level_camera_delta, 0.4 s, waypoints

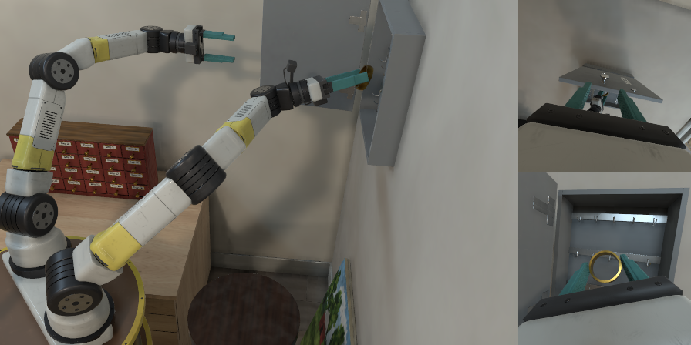R 290 565 1212, 96 -27 12, 3 -33 -94, 69. L -68 606 1468, 98 0 -21, 0 -100 0, 60. Camera 1999, 2 59 80, 100 -3 0

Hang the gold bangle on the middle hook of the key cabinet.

R530501497500500500490 L500500500500500500500
